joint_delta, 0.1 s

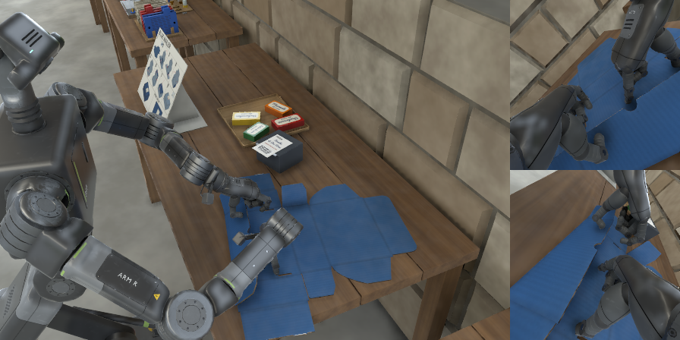R joints 51 25 -55 78 80 -70 -55, 485 -65 12, 1 -1 -100, 0 100 -1, 72, tips 15 -11 122, 15 108 123, 6 44 75, -10 40 66, -21 39 60. L joints 45 31 -69 114 9 -80 68, 462 66 47, 17 -2 -99, -98 9 -17, 30, tips 16 -16 107, 16 -78 108, 6 -44 74, -10 -40 66, -21 -39 60. Torso joints 295. Base. Camera 322 -920 973, 13 78 -61, 98 -20 -6

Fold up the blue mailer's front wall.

R491500501494506504488485t502504501i502501499m500500500r500500500l500500500 L500504506529517469498499t499499500i500500500m500500500l500500500 B500500500
